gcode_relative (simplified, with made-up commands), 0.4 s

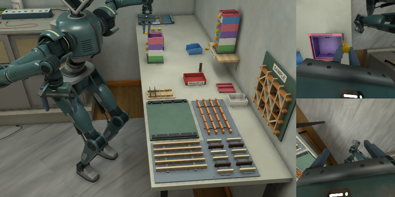R 343 -488 246, 0 0 -100, -90 -43 -1, 110. L 202 444 214, 9 -24 -97, -95 -32 0, 21. Base. Camera 1127 -1093 960, -42 69 -59, 86 51 -1

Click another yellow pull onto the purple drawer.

T2 G91 G1 X0.2 Y-0.2 Z-3.9 A0.2 B0.3 C-0.2 S14.9
